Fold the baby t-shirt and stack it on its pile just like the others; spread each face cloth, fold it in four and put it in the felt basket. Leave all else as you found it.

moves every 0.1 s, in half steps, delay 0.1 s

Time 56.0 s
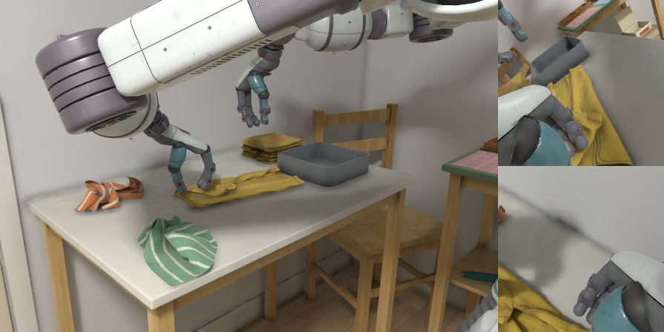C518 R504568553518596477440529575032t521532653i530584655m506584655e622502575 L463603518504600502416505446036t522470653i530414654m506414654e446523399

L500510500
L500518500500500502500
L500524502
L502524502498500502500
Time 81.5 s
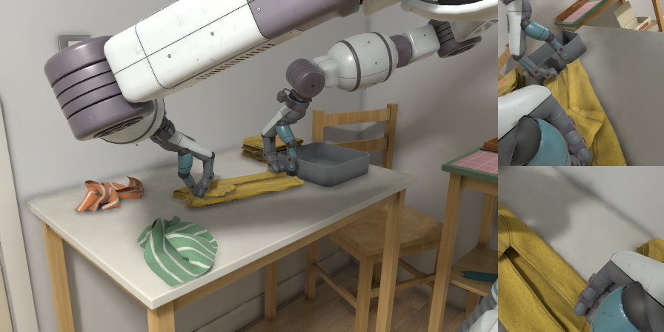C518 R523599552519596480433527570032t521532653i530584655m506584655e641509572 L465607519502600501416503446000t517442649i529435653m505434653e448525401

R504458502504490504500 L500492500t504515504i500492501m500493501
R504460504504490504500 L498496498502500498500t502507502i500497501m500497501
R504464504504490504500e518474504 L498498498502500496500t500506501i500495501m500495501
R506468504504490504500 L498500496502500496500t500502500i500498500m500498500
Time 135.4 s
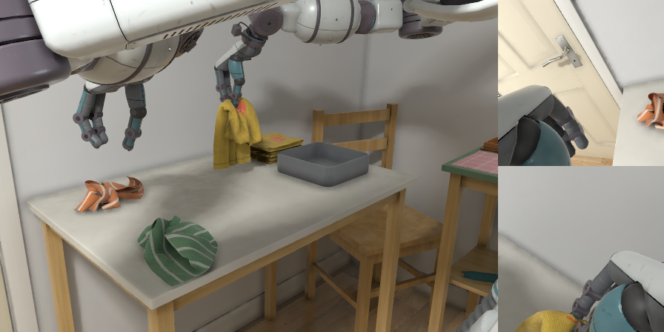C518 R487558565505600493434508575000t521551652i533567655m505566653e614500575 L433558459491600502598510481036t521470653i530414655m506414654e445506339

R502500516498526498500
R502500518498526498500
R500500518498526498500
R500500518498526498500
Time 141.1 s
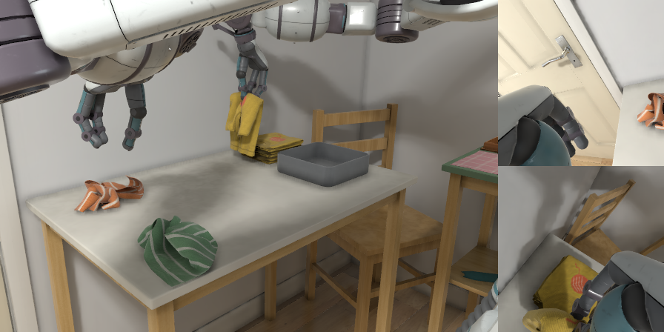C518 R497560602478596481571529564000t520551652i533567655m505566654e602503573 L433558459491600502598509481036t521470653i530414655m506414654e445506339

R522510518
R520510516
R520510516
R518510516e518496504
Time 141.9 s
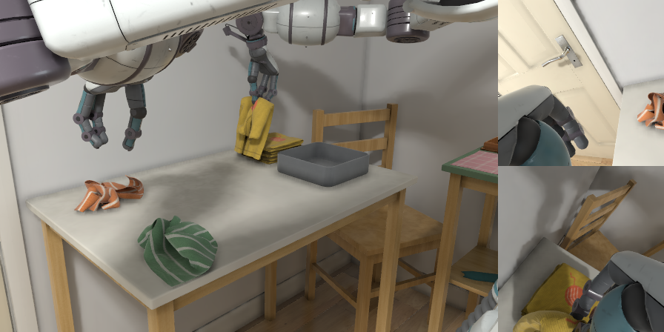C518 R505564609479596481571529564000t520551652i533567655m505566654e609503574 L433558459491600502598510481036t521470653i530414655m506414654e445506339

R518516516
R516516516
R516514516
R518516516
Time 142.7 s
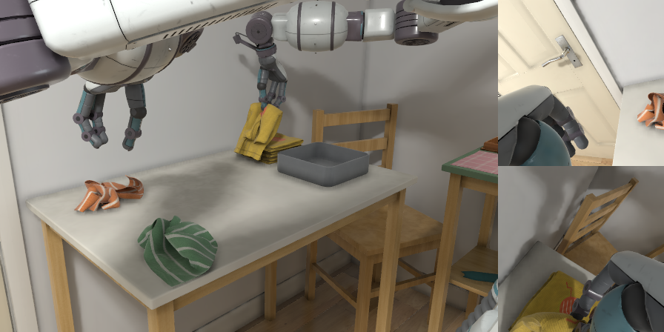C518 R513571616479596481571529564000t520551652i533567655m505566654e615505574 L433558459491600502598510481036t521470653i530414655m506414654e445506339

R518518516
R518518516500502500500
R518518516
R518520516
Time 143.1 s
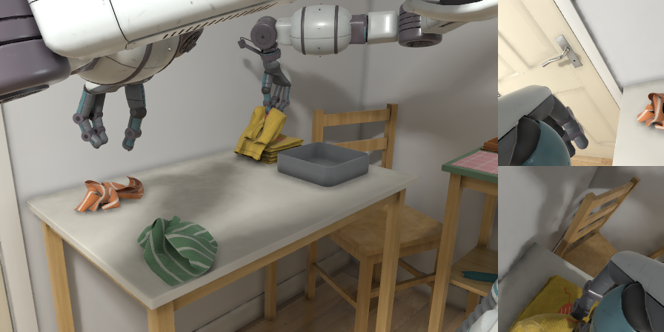C518 R516575619478596481572529563000t520551652i533567655m505566654e617506574 L433558459491600502598510481036t521470653i530414655m506414654e445506339

R518520516
R518522516
R518522516e512498500
R518522516
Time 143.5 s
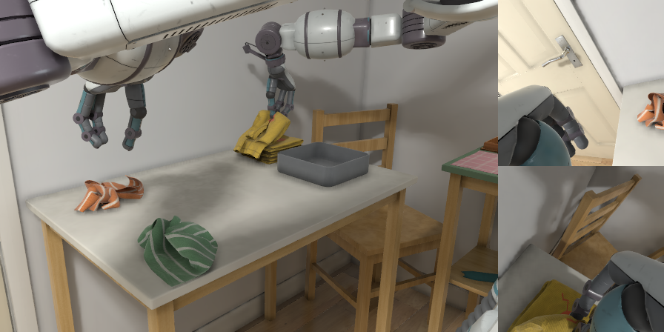C518 R520579623478596481572529563000t520551652i533567655m505566654e619507574 L433558459491600502598510481036t521470653i530414655m506414654e445506339

R516520516
R516522514
R516518514
R516516514
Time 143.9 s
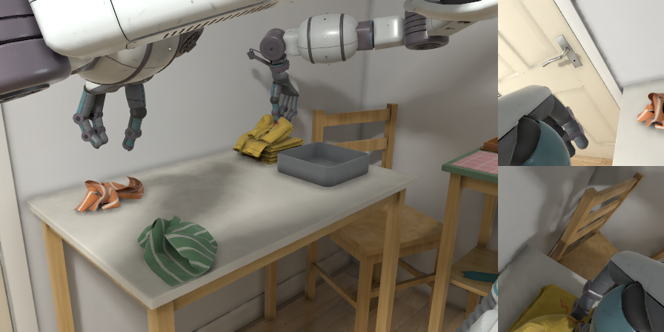C518 R524584626478596481572529563000t520551652i533567655m505566654e621508574 L433558459491600502598509481036t521470653i530414655m506414654e445506339

R516518514
R516518514502500498500
R514518514
R514518512502500498500
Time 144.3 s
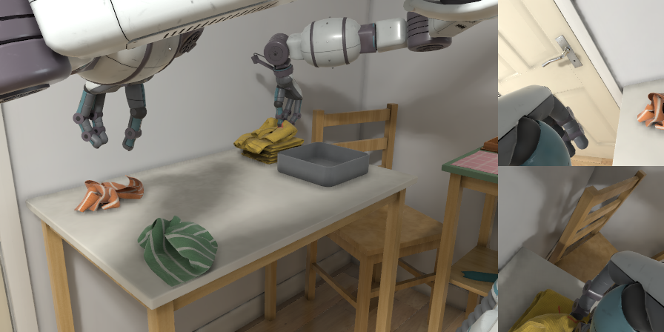C518 R527587629479596481572528564000t520551652i533567655m505566654e622509573 L433558459491600502598510481036t521470653i530414655m506414654e445505339

R514518512
R512514512502500498500
R510512510
R508510508502502498500
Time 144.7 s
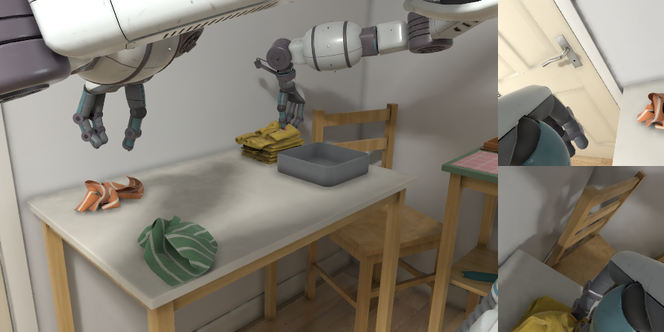C518 R530591631480596482572527564000t520551652i533567655m505566654e623510573 L433558459491600502598510481036t521470653i530414655m506414654e445505339

R506508506502502498500
R504506502
hold
hold
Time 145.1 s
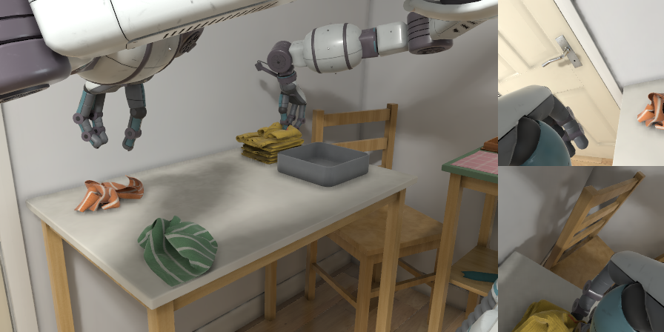C518 R531593632481597483573525564000t520551652i533567655m505566654e623510573 L433558459491600502598510481036t521470653i530414655m506414654e445505339

hold
hold
R500500500502500498500
R502500500504500496500
R504500498504500494500
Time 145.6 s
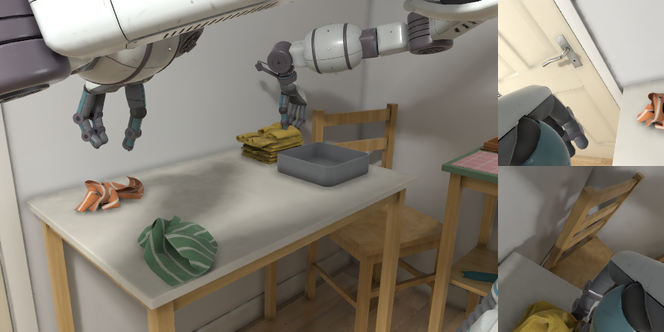C518 R531592632482597484573524564000t520551652i533567655m505566654e622510573 L433558459491600502598510481036t521470653i530414655m506414654e445506339

R506502498506498494500
R506502498508498492500
R506502496508500490500
R506500496508500490500
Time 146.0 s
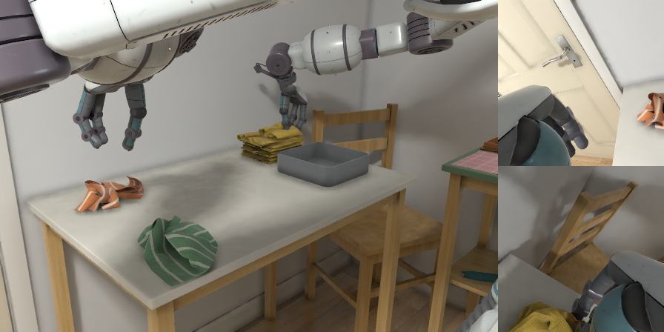C518 R533593632488599489574516566000t520551652i533567655m505566654e622510573 L433558459491600502598510481036t521470653i530414655m506414654e445506339

R506502496508500492500
R504502498506500494500m502488494e496494502
R504502498504500496500
hold
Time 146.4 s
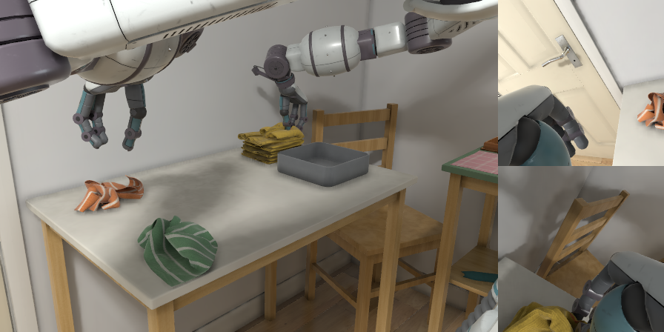C518 R534593631492599493574510566000t521551652i533567655m505566654e621509573 L433558459491600502598509481036t521470653i530414655m506414654e445506339

hold
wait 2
R500502500500500498500t504525490i496482492m501491496
Rt502506498i497496497m501500499
R498502498t501497501i498501499m501502500
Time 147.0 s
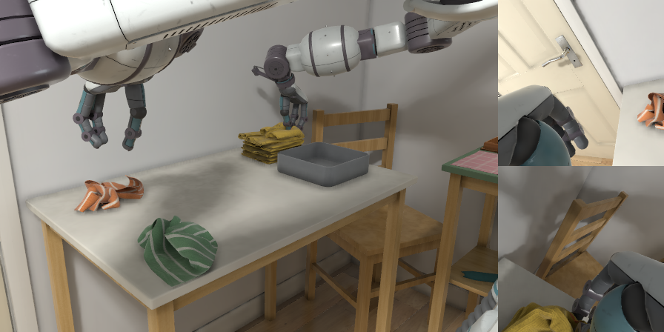C518 R534593631493600494574510566000t520551652i532567655m505567654e621509573 L433558459491600502598510481036t521470653i530414655m506414654e445506339

R498502498502500498500t502491502i499505500m501506500
R496502496t502493502i499502500m500503500
R494502496t501490501i499505500m500506500
R494502496t501493501i499502500m500502500
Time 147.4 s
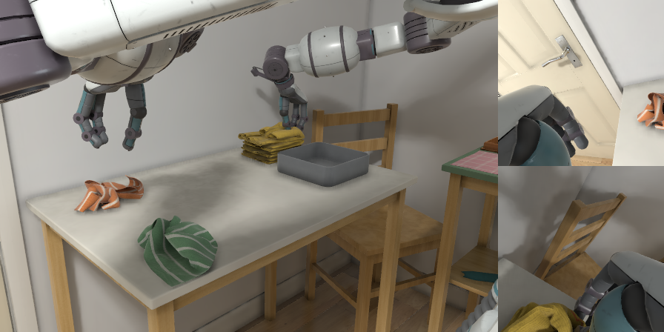C518 R534593631494600494574508566005t522546653i530572655m506572654e620510573 L433558459491600502598510481036t521470653i530414655m506414654e445506339

R494502496502500498500t501489501i500504500m500504500
R494502496t500492501i500501500m500501500
R494502494502500498500t500489500i500504500m500504500
R494502494t500493500i500502500m500502500
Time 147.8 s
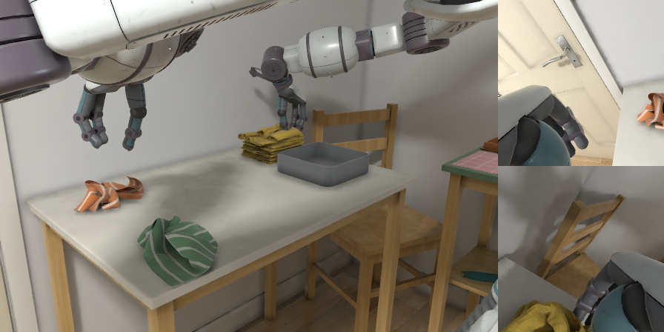C518 R533593630495600496574507566017t522538653i530575655m506575654e619510573 L433558459491600502598510481036t521470653i530414655m506414654e445506339

R494502494500500498500t500491500i500505500m500505500
R496502496500500498500i500503500m500503500
R496502496502500498500t500491500i500506500m500506500
R496502496t500494500i500503500m500503500
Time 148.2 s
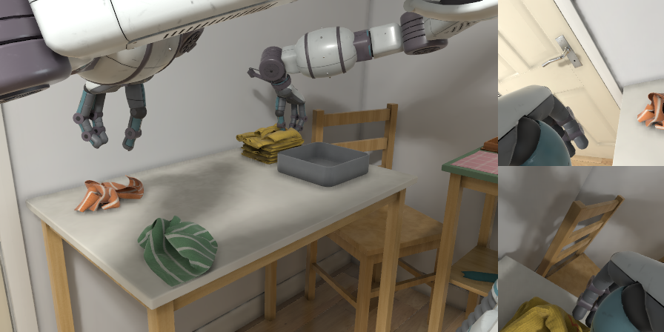C518 R532593629496600496575506566028t522532653i530580655m506580654e618510573 L433558459491600502598510481036t521470653i530414655m506414654e445506339

R494500496t500492500i500505500m500505500
R496500498500500498500t500490500i500507500m500507500
R496496498
R498488498
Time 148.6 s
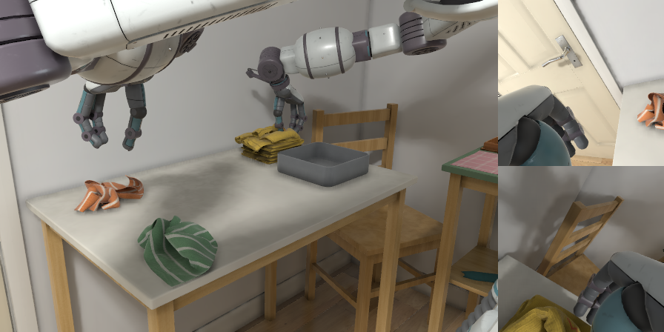C518 R531593628497600496575505566043t522524653i530587655m506587654e617510573 L433558459491600502598510481036t521470653i530414655m506414654e445506339

R498478498t499497501
R500470498t499501501
R498464498t500506501
R498462500t500507500
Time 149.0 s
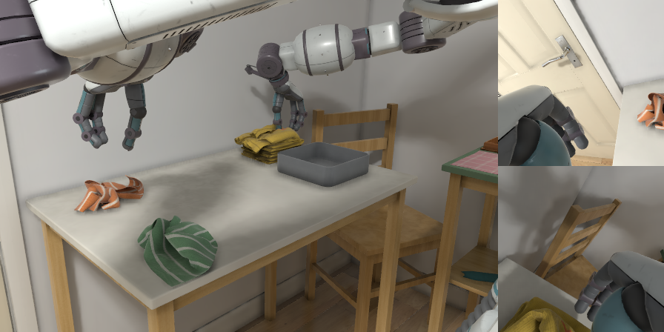C518 R531588628497600497575505566049t521520653i530589655m506589654e618508573 L433558459491600502598510481036t521470653i530414655m506414654e445506339

R498466498
R496472496e502484504
R494476494500498500500e500484504
R492478494500496500500t500501500i500499500m500499500
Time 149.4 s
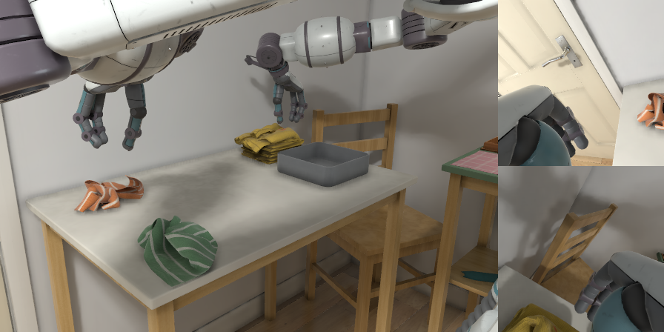C518 R530581627497600497574504567043t521526653i530589655m506589654e618505574 L433558459491600502598510481036t521470653i530414655m506414654e445505339

R490482490498492500500t500504500i500498500
R488484486498488500500t500501500i500499500
R484482482500482502500
R482482480500480502500
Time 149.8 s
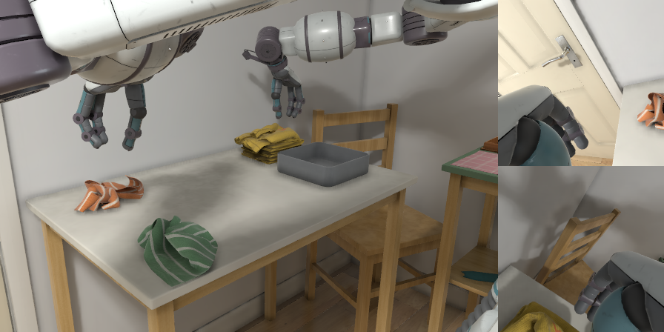C518 R528577625497600496570505572040t521528653i530588655m506588654e620504575 L433558459491600502598509481036t521470653i530414655m506414654e445505339

R480482478498478500500
R478482476498474500500
R476484474498472502500
R473484473498472502500t500501500
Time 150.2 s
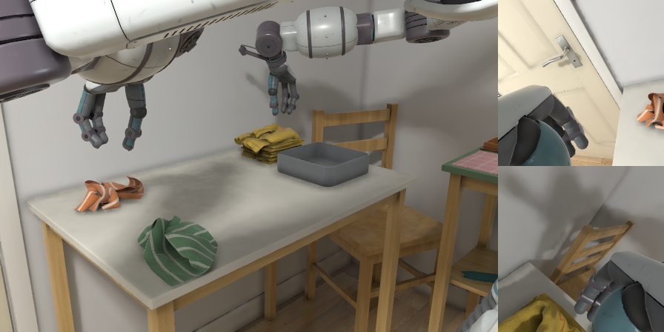C518 R523573620497600495556506583041t521527653i530588655m506588654e621502575 L433558459491600502598510481036t521470653i530414655m506414654e445505339

R473486473498472502500m500499500e506486504
R473486473498470500500
R475486472498470500500
R476486474498470502500t500501500i500499500
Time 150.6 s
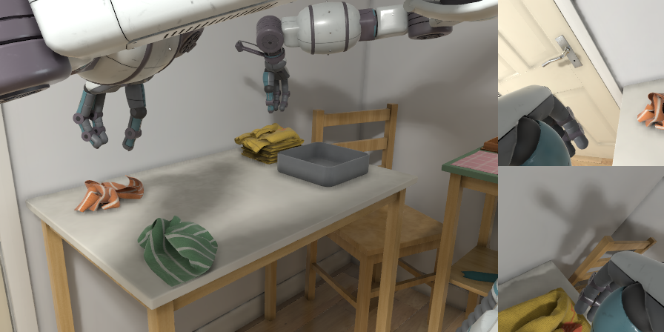C518 R517570614498600493536507593039t521528653i530588655m506588654e622500576 L433558459491600502598509481036t521470653i530414655m506414654e445506339

R478490476498472502500
R478490476498474500500
R478490478498476500500
R480492478498480502500
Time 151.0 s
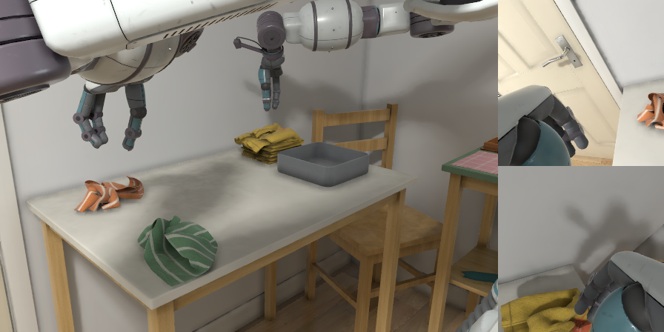C518 R513567609500600492517508598038t521529653i530587655m506587654e623499576 L433558459491600502598510481036t521470653i530414655m506414654e445506339

R484494482498482502500t500501500i500499500m500499500
R488496486498486500500
R492496492498490500500
R494498494498494500500
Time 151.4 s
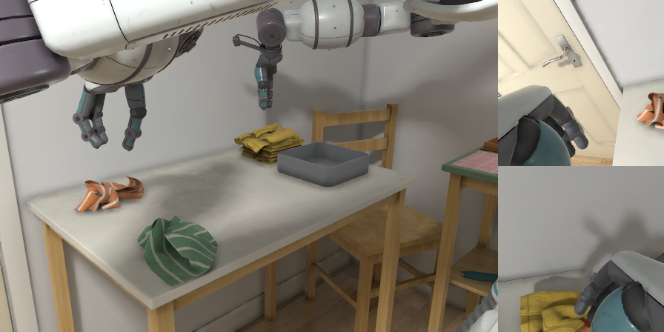C518 R509566605500600491505509599037t522529653i530586654m506587654e624499576 L433558459491600502598510481036t521470653i530414655m506414654e445506339

R498500498500496500500
hold
hold
R500500500500498500500
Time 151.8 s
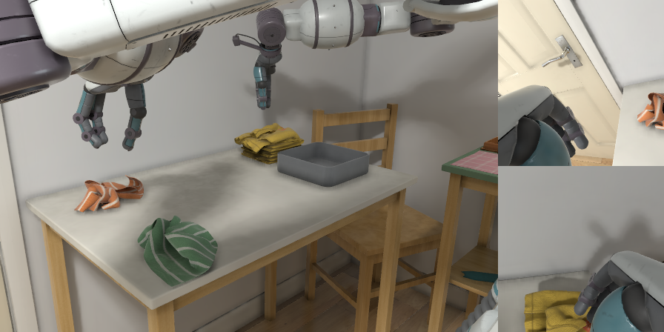C518 R509566605501600491502509600037t522529653i530586654m506587654e624499576 L433558459491600502598510481036t521470653i530414655m506414654e445506339

R500502500502496500500
R500506500506490502500
R502508500508486502500i500501500e514494502
R504510502508482500500
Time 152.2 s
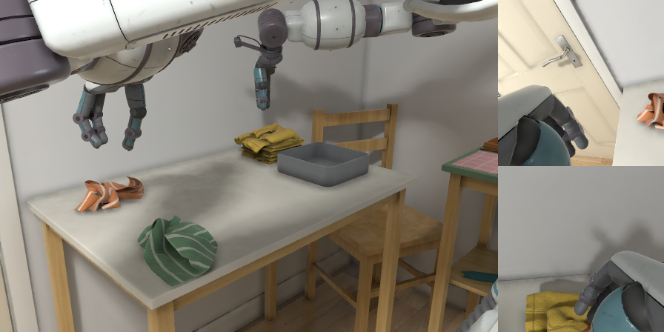C518 R509567605501600494495506600037t522529653i530586654m506587654e626498576 L433558459491600502598509481036t521470653i530414655m506414654e445506339

R504510502510480502500
R504512502512476504500
R504516500514474504500t500499500m500501500
R504516502514472504500
